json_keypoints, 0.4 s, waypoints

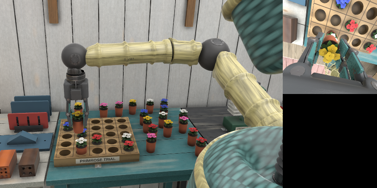R 750 32 1022, 0 -1 -100, -43 -90 1, 38. Base. Camera -78 382 1475, 74 -56 -37, -59 -81 5
{"arm": {"points": [750.2, 33.3, 1142.3, 762.8, 58.6, 1022.2, 738.0, 6.4, 1022.5]}, "base": [0.0, 0.0, 0.000]}

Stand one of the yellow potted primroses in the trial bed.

{"arm": {"points": [767.0, 82.5, 1106.3, 778.6, 107.2, 986.3, 755.4, 57.3, 986.4]}}
